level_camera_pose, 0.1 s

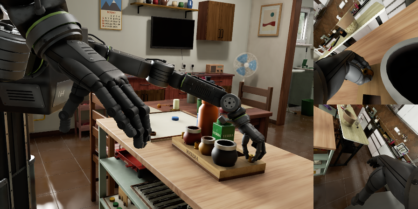R -64 113 335, 2 100 1, 96 -1 -30, 81, tips 13 -17 100, 18 95 101, 3 95 102, -10 96 99, -24 93 82. L 344 371 892, 1 100 -4, -77 3 64, 13, tips 11 -25 104, 20 -48 105, 5 -52 105, -9 -36 47, -18 -35 42. Base. Camera 426, 1 21 98, 100 -4 0
R484528334502600501596499470081t500500500i500500500m500500500r500500500l500500500 L586593473501600496423503564013t500500500i500500500m500500500r500500500l500500500 B500500500

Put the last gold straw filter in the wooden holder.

Ri500500499m500501500r500499500 L586590473501600496423503564015t500502500i499498500m500498500
